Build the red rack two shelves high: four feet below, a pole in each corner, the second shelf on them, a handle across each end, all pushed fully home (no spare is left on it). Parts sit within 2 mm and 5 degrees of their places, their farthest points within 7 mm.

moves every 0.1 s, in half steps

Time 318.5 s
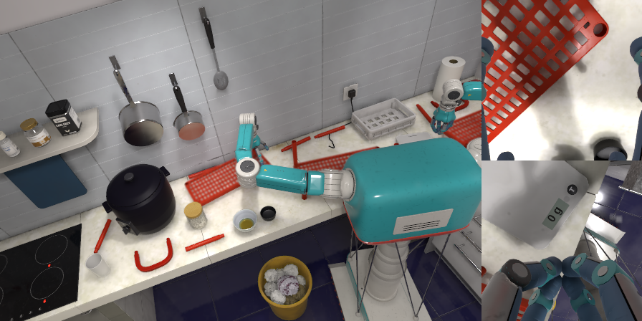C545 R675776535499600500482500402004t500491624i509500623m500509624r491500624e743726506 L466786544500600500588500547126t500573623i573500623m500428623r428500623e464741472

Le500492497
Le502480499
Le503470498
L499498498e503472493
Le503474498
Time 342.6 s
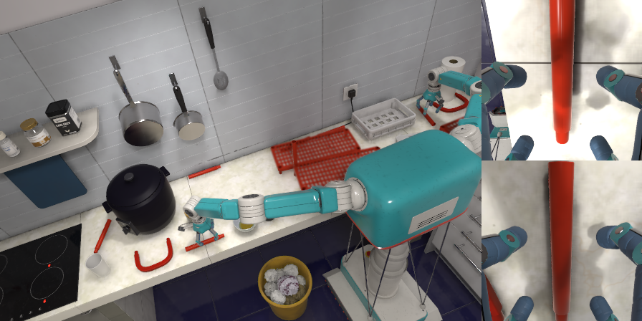C545 R704814621500600500423499564075t500456623i544500623m500544623r455500623e720746551 L406814454500600500411500546075t500544623i544500623m500456623r455500623e468736424

R499548506501500502500t500505500i495500500m500495500r505500500 L508548501t500495500i495500500m500505500r505500500
R500538500t500505500i495500500m500495500r505500500 L504538499t500495500i495500500m500505500r505500500
R500526497t500505500i495500500m500495500r505500500 L502526499t500495500i495500500m500505500r505500500
R502518499t500505500i495500500m500495500r505500500 L500516500t500495500i495500500m500505500r505500500
Rt500505500i495500500m500495500r505500500 L500506500t500495500i495500500m500505500r505500500
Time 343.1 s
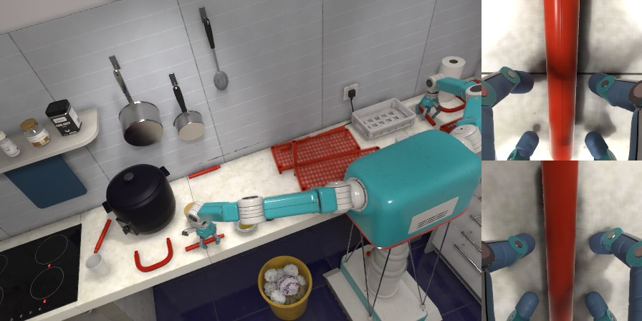C545 R704824622499600501423499564060t500464623i537500623m500537623r463500623e718751552 L407824455500600500411500546060t500536623i537500623m500463623r463500623e467741426

Rt500505500i495500500m500495500r505500500 L502500499t500495500i495500500m500505500r505500500
Rt500505500i495500500m500495500r505500500 Lt500495500i495500500m500505500r505500500
Rt500505500i495500500m500495500r505500500 Lt500495500i495500500m500505500r505500500
R499498498t500505500i495500500m500495500r505500500 Lt500495500i495500500m500505500r505500500
Rt500505500i495500500m500495500r505500500 Lt500495500i495500500m500505500r505500500
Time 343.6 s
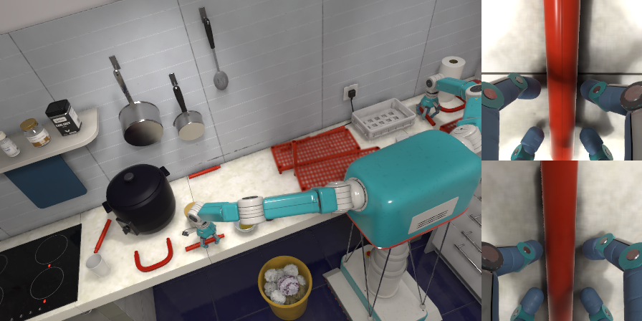C545 R704824622499600501423499564045t500472623i530500623m500530623r470500623e718751552 L407824455500600500411500546045t500528623i530500623m500470623r470500623e467741426

Rt500505500i495500500m500495500r505500500 Lt500495500i495500500m500505500r505500500
Rt500505500i494500500m500495500r505500500 Lt500495500i495500500m500505500r505500500
Rt500505500i495500500m500495500r505500500 Lt500495500i495500500m500505500r505500500
Rt500505500i494500500m500495500r505500500 Lt500495500i495500500m500505500r505500500
Rt500505500i494500500m500495500r505500500 Lt500495500i495500500m500505500r505500500
